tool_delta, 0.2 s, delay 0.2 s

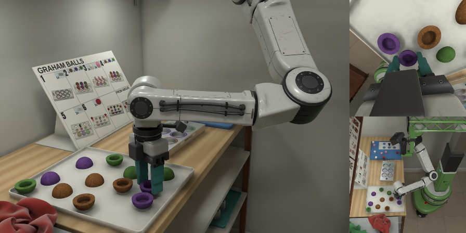R -65 415 717, 0 100 0, -65 0 76, 49. Base. Camera 448, 0 32 95, 100 1 0

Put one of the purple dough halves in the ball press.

R486515473500500500495 B500500500
